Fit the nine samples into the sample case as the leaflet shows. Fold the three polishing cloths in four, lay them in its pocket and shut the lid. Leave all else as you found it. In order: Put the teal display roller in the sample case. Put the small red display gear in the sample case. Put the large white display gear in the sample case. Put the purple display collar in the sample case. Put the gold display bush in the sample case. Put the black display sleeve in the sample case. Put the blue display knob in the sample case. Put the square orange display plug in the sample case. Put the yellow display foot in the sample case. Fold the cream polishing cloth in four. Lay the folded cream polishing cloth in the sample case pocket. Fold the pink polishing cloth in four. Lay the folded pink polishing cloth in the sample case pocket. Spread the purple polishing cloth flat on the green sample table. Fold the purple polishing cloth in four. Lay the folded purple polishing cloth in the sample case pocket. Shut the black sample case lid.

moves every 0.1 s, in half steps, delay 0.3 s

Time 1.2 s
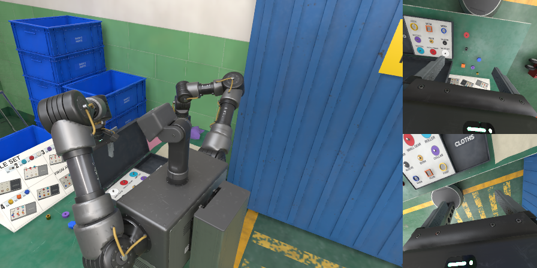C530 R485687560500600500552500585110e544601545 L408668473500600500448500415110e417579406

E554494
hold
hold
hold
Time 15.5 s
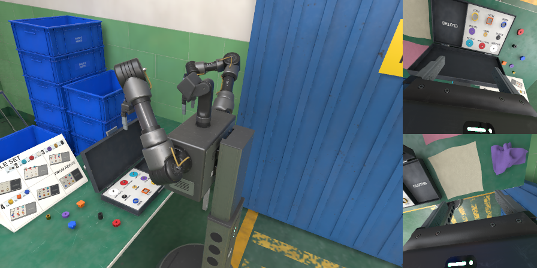C530 R492687653500600500544500590110e552601644 L423668559500600500456500410110e439579493

hold
L492498502503484501500
L487496504507468502500
L481494506507460502500
L481494506507460502500
L482494508507460502500
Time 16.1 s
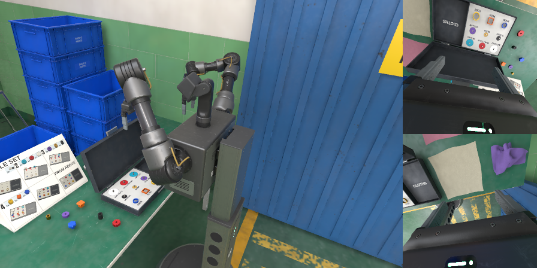C530 R492687653500600500544500590110e552601644 L422668559499600502466501406110e438579493

L484496507509460501500
L483496506507460502500
L481494506507460502500
L481494506507460502500
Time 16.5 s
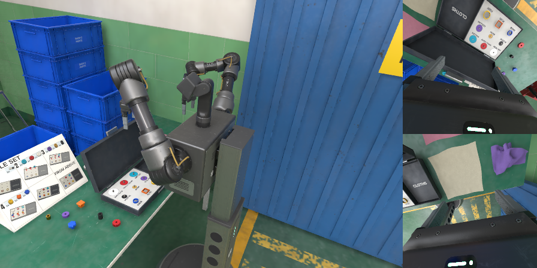C530 R492687653500600500544500590110e552601644 L418666561497600506493506400110e434580491

L481494506509460501500
L481496506509460501500
L481494506507460502500
L481494506507460502500
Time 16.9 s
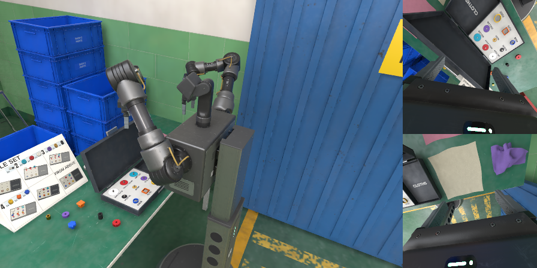C530 R492687653500600500544500590110e552601644 L414665562494599510521511403110e432581490

L481494506508460504500
L481496506508460504500
L483496506507460502500
L483494506507462502500
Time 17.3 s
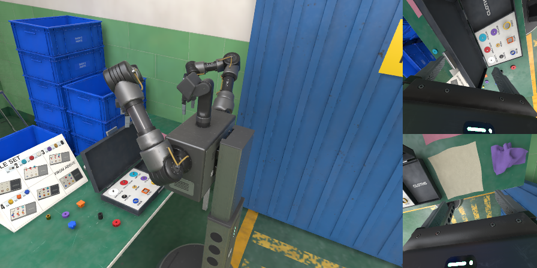C530 R492687653500600500544500590110e552601644 L411664563490599513544516412110e431582490

L480494504507462502500
L480494504507460502500
L480494504507460502500
L481494506507460502500
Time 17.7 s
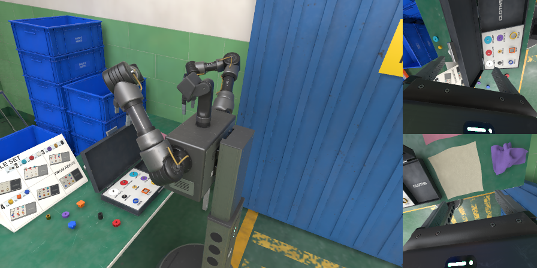C530 R492687653500600500544500590110e552601644 L407663565484598514569521430110e430583491

L481496506509460501500
L479498507511460501500
L478500509515462499500
L477502512516464499500
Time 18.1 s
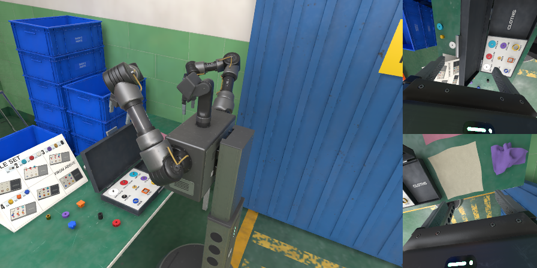C530 R492687653500600500544500590110e552601644 L403662566479597514585525454110e429585493

L475502512516464499500
L477502512516464497500
L478500511516464497500
L477502512516464497500
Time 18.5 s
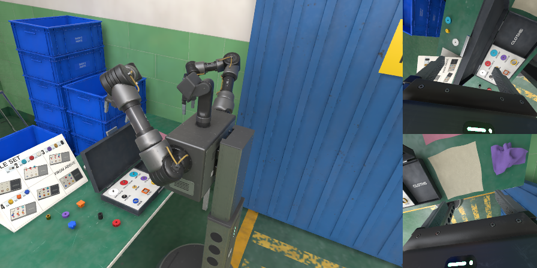C530 R492687652500600500544500590110e552601644 L398663568476595518594528480110e426587493

L477502512516464499500
L476502510516464499500
L476502510516464499500
L477500512516464497500
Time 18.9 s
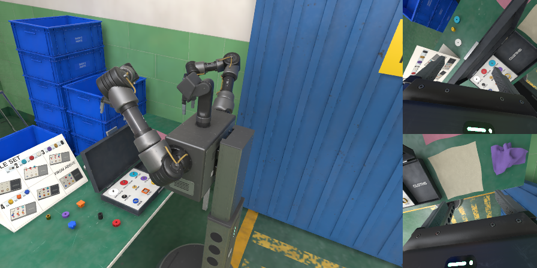C530 R492687653500600500544500590110e552601644 L393663571473594522596526508110e422590493

L477500512516464497500
L477502512516462497500
L476502510518462498500
L474500511518464498500
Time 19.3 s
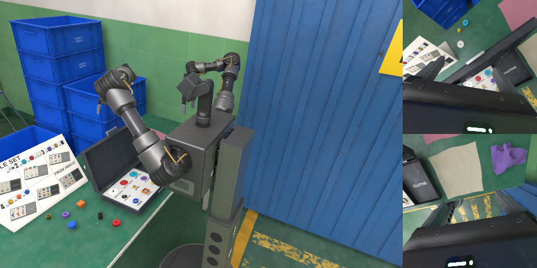C530 R492687652500600500544500590110e552601644 L389663573468592524591522535110e420593494

L474502511516464499500
L476502510516464497500
L478502511516464497500
L476500510516464499500e501510515
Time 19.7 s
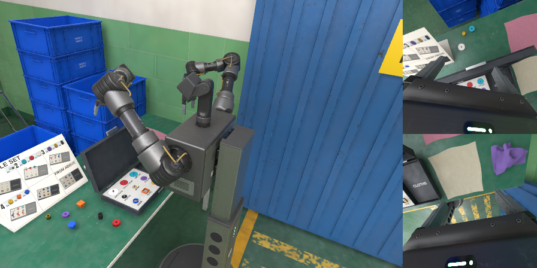C530 R492687652500600500544500590110e552601644 L383663575463589526579515560110e418596496

L478500509515466499500e505508515
L485500505510478499500
hold
hold
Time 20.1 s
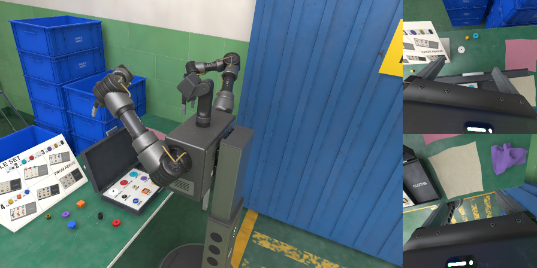C530 R492687653500600500544500590110e552601644 L379664577458587526562506578110e418598498

L500500500
hold
R500496500 L500496500
R500482500e500482500 L500482500e501482502
R500464500e500464500 L500464500e503464501
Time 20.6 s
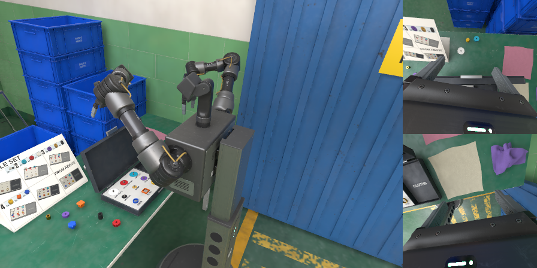C530 R492687652500600500544500590110e552601644 L378664578457587526559504581110e418599499

R499448498e500452500 L501448497e503450501
R501446497e501452497 L501446497e503452501
R500448500e501452497 L501448497e502452499
R500460500e500458500 L500460500e500458500
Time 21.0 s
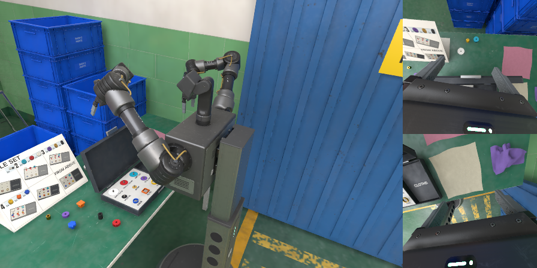C530 R492682653500600500544500590110e552595643 L378659578458587526559504581110e418593499

R500474500e497466505 L500474500e496466501
hold
hold
hold
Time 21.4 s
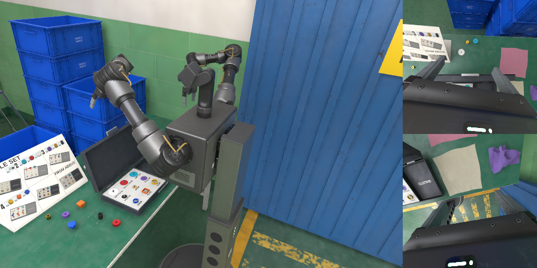C530 R492672652500600500544500590110e552586643 L378649578457587526559504581110e418584499

hold
hold
L499498498
L499498498500498500500
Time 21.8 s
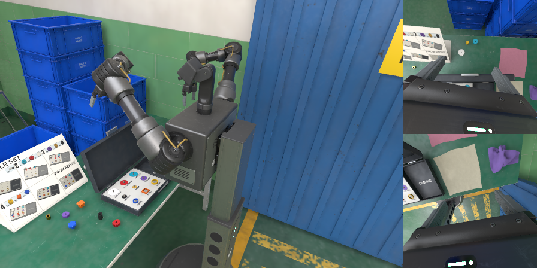C530 R492672653500600500544500590110e552586643 L378649578458587526559505581110e418584499

B500500498
R503500501 L499500496 B500500497
R506500500 B500500496
R508500499500502500500 L496500495 B500500495
R508498499 L496500493 B500500493
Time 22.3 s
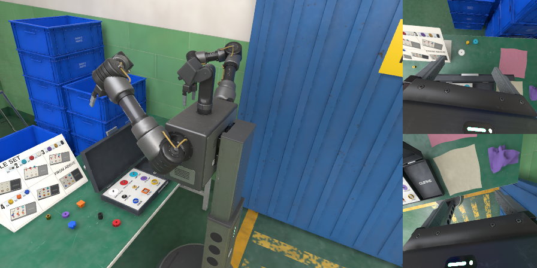C530 R493672653500600500544500590110e552586643 L378649578457587526558505581110e418584499

R507500502500502500500 L494500489500498500500 B500500492
R506500500 L495500487500496500500 B500500491
R506500500 L492498484 B500500489
R506498500 L491498482500496500500 B500500488
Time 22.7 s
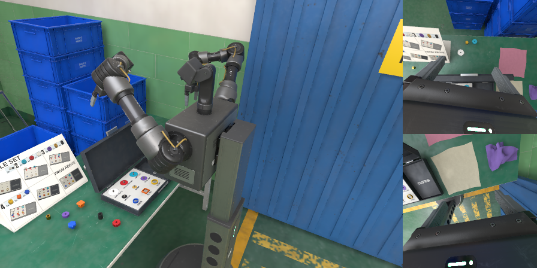C530 R497672653500600500547500588110e556586643 L379649579458587527559504580110e417583500

R506500500500502500500 L488498479500496500500 B500500488
R506500500 L486500475500496500500 B500500487
R504500500 L485500472500494500500 B500500486
R504498500 L484500472500494500500 B500500484
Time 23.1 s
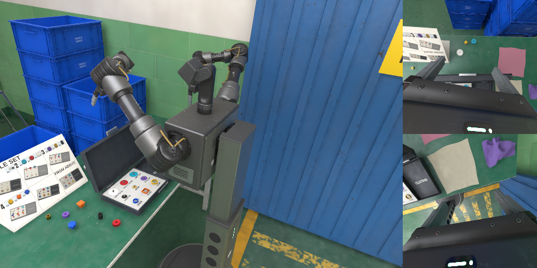C530 R503672654500600500550500586110e562587641 L380649580458587527560504580110e416583501

R506498500 L485500469500494500500 B500500483
R506500499500502500500 L484500468500494500500 B500500482
R506500499 L483498466500492500500 B500500482
R504500500 L481498463500492500500 B500500481
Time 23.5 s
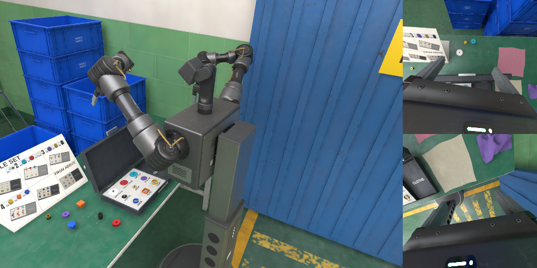C530 R511672655500600500554500584110e570587639 L380649581458587527561504579110e413582501

R504500500 L479500461500492500500 B500500480
R504500500 L478500460500492500500 B500500479
L476500458500492500500 B500500478
R504498500500502500500 L477500456500492500500 B500500478
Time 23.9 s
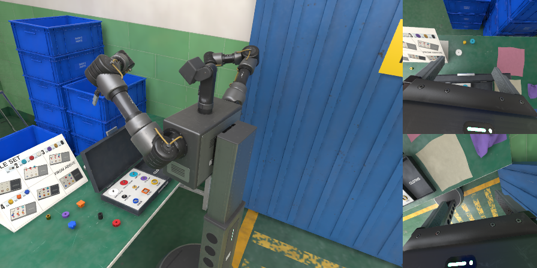C530 R521672655500600500560500580110e578588636 L381649582458587528561504579110e409581502

L476500456500492500500 B500500478
R503500498 L473500453500490500500 B500500477
R503500498 L474500453498490501500 B500500476
R504500500 L474500450498490501500e486490466 B500500475
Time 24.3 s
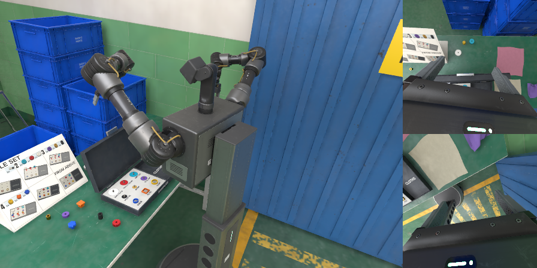C530 R532672655500600500565500576110e588588632 L381649583458586528561504579110e405581503

L474498452500490500500e486490464 B500500475
R503500501 L474498450500490500500 B500500475
R502500499 L471500447499490498500 B500500474
L469500446499490498500 B500500474
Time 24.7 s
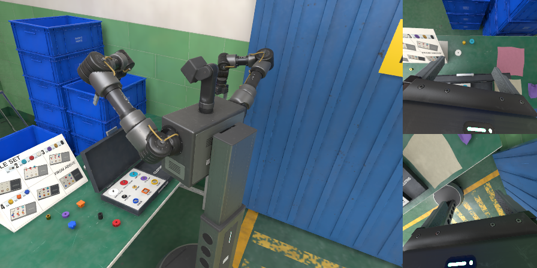C530 R543672654500600500571500571110e597588627 L381649583458586528562505579110e402579504

L469500446500488500500 B500500474
L471500447500488500500 B500500475
R502500499 L472500446500490500500 B500500474
L470500446500490500500 B500500474
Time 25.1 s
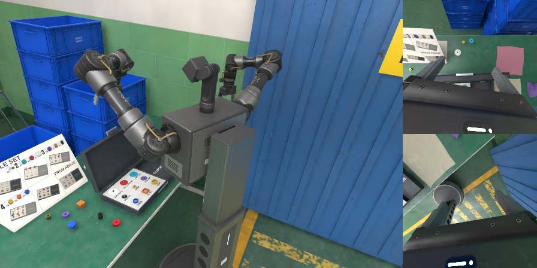C530 R555672652500600500576500565110e607588621 L381649583458587528562504579110e398579505

R502498499 L471500446500490500500 B500500474
L470500446500488500500 B500500475
L469500444500488500500e487494460 B500500474
L469500446497488500500 B500500474
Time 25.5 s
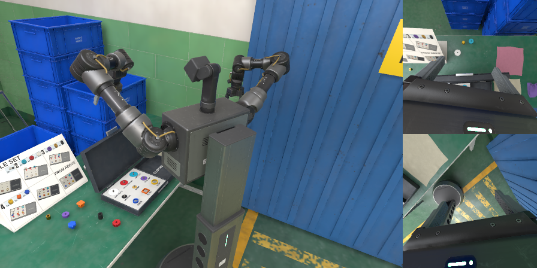C530 R567672649500600500581500559110e616588614 L381649583458586528562504578110e394579506

R500500500 L473498448499490499500 B500500475
R499502501 L473500447500490500500 B500500476
R497500500 L471500446500490500500 B500500476
L470502447500490500500 B500500476
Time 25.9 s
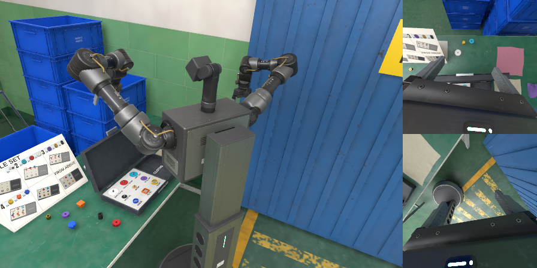C530 R578672645500600500585500553110e624588607 L381649583459587528562504579110e391579508

R497498500 L472500450500490500500 B500500477
R497500500 L472500452499490502500 B500500477
R497500500 L474498452499490502500 B500500478
R496500502 L475500453500490500500e489500462 B500500479
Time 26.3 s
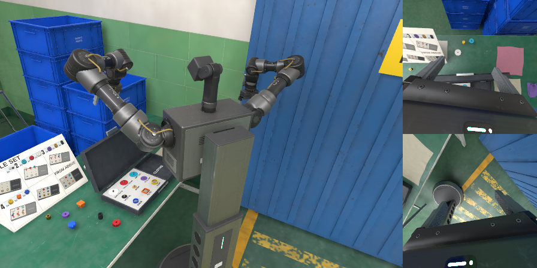C530 R587672641500600500588500547110e631588599 L381649583459586528562504579110e387580508

L473500453500490500500e491498458 B500500479
R496500502 L474500454498490499500e492496463 B500500480
L476498457498490499500e493496464 B500500481
R496500502500498500500 L477500458500490500500e493496464 B500500482
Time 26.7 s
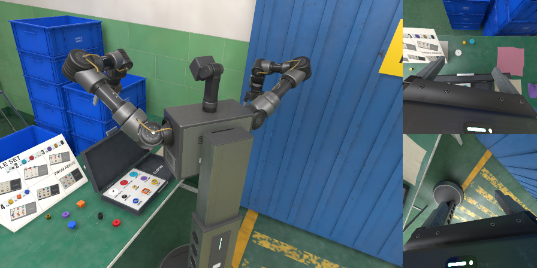C530 R595672637500600500591500541110e636588593 L381649582458586528561504579110e385580509

R496500502 L479500460500492500500e492498464 B501500483
R494498501 L480500461500492500500e494498465 B501500484
R494500501 L480500464500494500500e495498466 B500500485
R495500501 L481500465500494500500e495498469 B499500486
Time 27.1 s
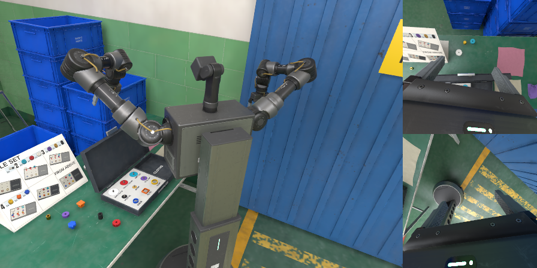C530 R602672633500600500593500537110e641587587 L380649581458586527560504580110e384580509

R496500502500498500500 L482500467500494500500e496498472 B500500487
R496498502 L484500468500494500500e497498473 B500500488
R495500504 L485500473500494500500 B500500489
R495500504 L486500476500494500500 B500500490
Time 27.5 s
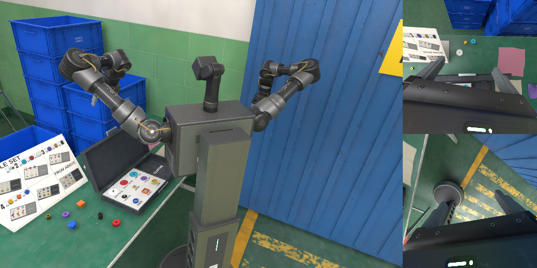C530 R606672630500600500594500534110e643587583 L380649580458586527560504580110e383579508

R495500502 L487500477497494501500 B500500491
R495500502500498500500 L487500477e499498484 B500500493
R494500503 L490498481500496500500e500498482 B500500494
R495500504 L491500482e498500481 B500500495
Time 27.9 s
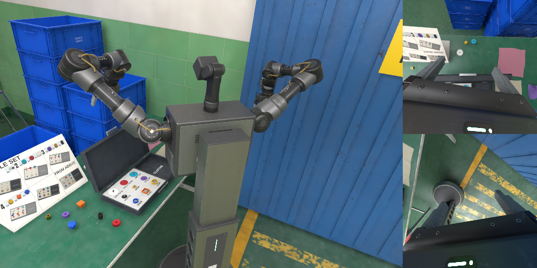C530 R609672628500600500595500531110e645587580 L379649579458587527559504580110e382580508

R494500504 L493500487500496500500 B500500496
R494500504 L495500488 B500500498
R494500504500498500500 L496500491
R496500504 L496500491
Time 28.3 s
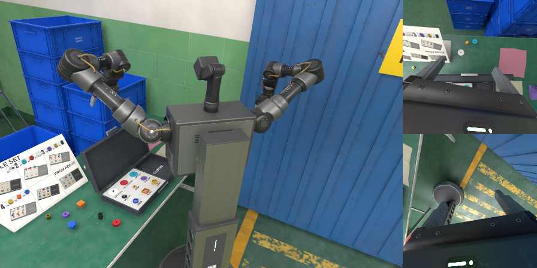C530 R610672628500600499595500531110e645586579 L378649578457587526559504581110e382580507

R496498503 L496500494500498500500
R496498503 L498500495
hold
L500500500
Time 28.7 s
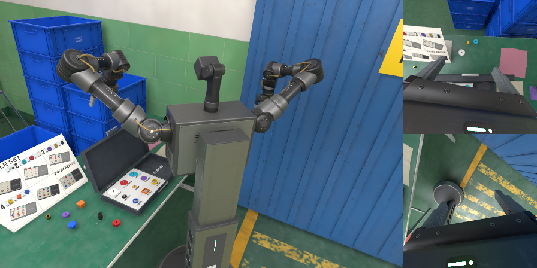C530 R609672628500600499595500532110e644586580 L378649577457587526558505581110e381580506

hold
hold
hold
E512500
E538500
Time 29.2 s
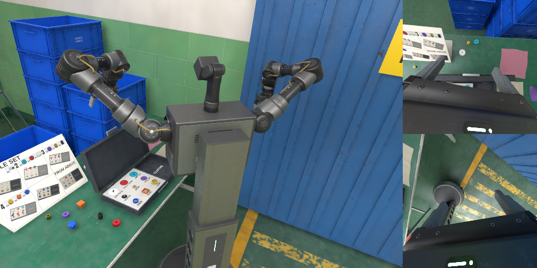C530 R609672629500600499595500532110e644586580 L378649576457587526558505582110e381580506

E572500
E603500
E621500
E620500
E602500
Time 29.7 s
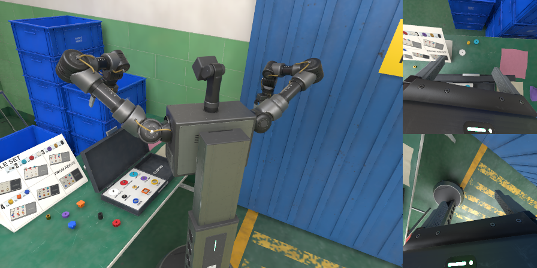C530 R609672629500600499595500532110e644586580 L378649576457587526558505582110e381580506

E567500
hold
hold
hold
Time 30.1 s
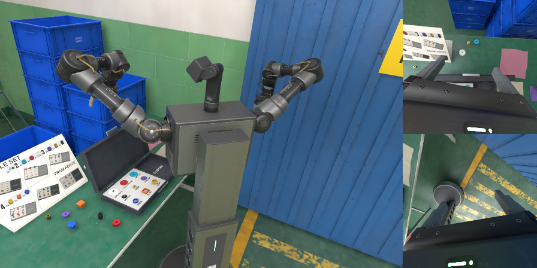C530 R609672629500600499595500532110e644586580 L378649576457587526558505582110e381580506

hold
hold
hold
L479530523499498496493
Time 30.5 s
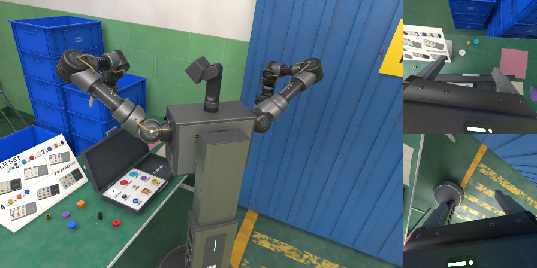C530 R609672629500600499595500532110e644586580 L378649576457587526558505582110e381580506

L458560546496496491487
L444580560496496489500
L443578563496496489486
L444576560496496489500e486540553
L446574560497496488493e491540555
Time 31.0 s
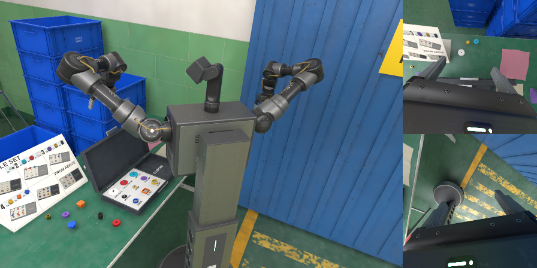C530 R609672628500600500595500532110e644586580 L371658584461589523556504583097e378586513

L448574559498498490500e488552556
L448576559498498490494e487562561
L444576560496496491500e491568564
L446578560496496489500e496570568
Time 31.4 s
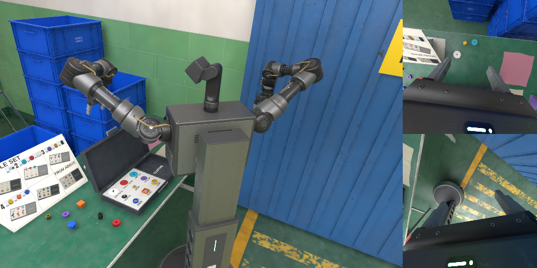C530 R609672628500600500595500532110e644586580 L360673596468593519554502584083e376595524

L462582545496498491500e496572555
L477588530496500491500e495572543
L484592519497500493500e497568537
L486590518497500493500e500572539
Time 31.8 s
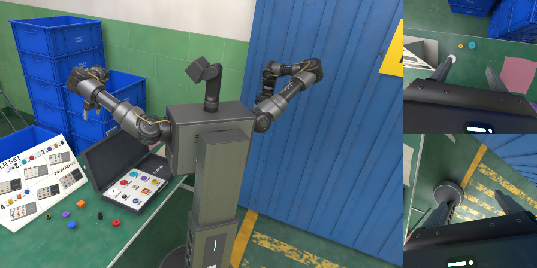C530 R608672629500600499595500532110e644585580 L350689607475596515552501585077e374608537

L486590518497500493500
L486588518497500493500
L490556513
L497522503499500498500
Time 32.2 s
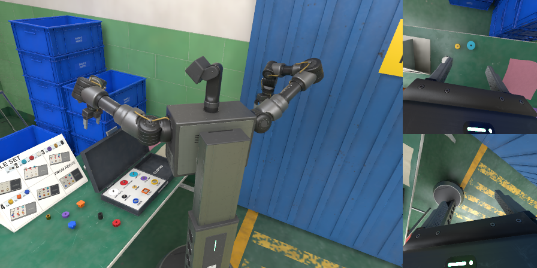C530 R609672628500600500595500532110e644586580 L347707610480597512552500585077e375623545

hold
hold
hold
hold
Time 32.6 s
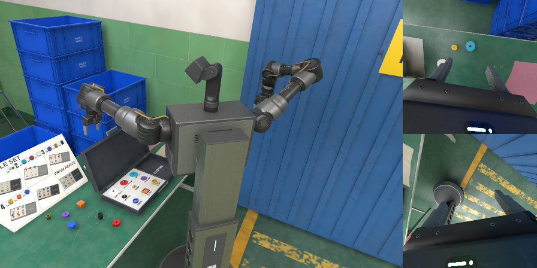C530 R609672629500600499595500532110e644586580 L346715612483598511552500585077e376628549

hold
L499500503
hold
hold
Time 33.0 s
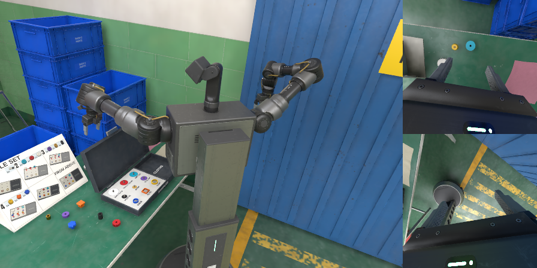C530 R609672629500600499595500532110e644586580 L346715612482598511552500585077e376627549

hold
hold
L499500496
R501500497 L498500494 B500500497
R505500496 L495500493 B500500495
